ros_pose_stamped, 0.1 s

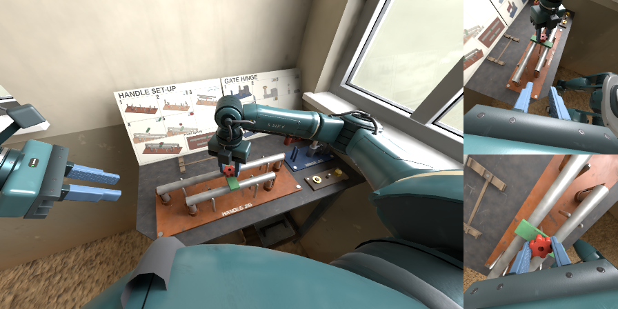R 418 -138 128, 0 0 -100, -65 -76 0, 39. L 354 128 265, 11 -63 -76, -99 -17 0, 33. Base. Head -20 45. Camera 106 -28 528, 66 -25 -70, -35 -94 0
right_pose: {position: {x: 0.4183, y: -0.1379, z: 0.1276}, orientation: {x: 0.939, y: -0.345, z: 0.001, w: 0.001}}
right_gripper: {position: 0.0386}
left_pose: {position: {x: 0.3535, y: 0.1276, z: 0.2647}, orientation: {x: 0.717, y: -0.607, z: 0.264, w: 0.220}}
left_gripper: {position: 0.0326}
base: {forward: 0.0000, left: 0.0000, turn_left: 0.000}
head: {pan: -0.357, tilt: 0.781}

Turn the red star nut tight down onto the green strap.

right_pose: {position: {x: 0.4161, y: -0.1382, z: 0.1276}, orientation: {x: 0.835, y: -0.551, z: 0.001, w: -0.004}}
right_gripper: {position: 0.0005}
left_pose: {position: {x: 0.3529, y: 0.1274, z: 0.2650}, orientation: {x: 0.717, y: -0.607, z: 0.264, w: 0.219}}
base: {forward: -0.0002, left: 0.0001, turn_left: 0.000}
head: {pan: -0.356, tilt: 0.781}
